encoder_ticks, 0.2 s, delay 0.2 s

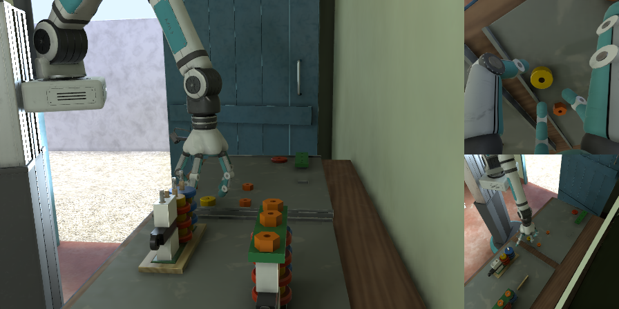R joints 46 43 110 0 26 -33, 397 -352 53, 0 0 -100, 97 -23 0, 67, tips 0 -42 146, 107 -34 135, 24 34 146, -24 34 146, -108 -35 133. Torso joints 771. Base. Camera 213 -1340 358, 24 95 -22, 97 -25 -3
2575,2540,3302,2051,2349,1672,67,0,-42,146,107,-34,135,24,34,146,-24,34,146,-108,-35,133,771,0,0,2048

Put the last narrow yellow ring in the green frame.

2576,2549,3298,2052,2343,1671,57,0,-36,146,113,-36,129,20,28,146,-20,28,146,-112,-36,129,771,0,0,2048
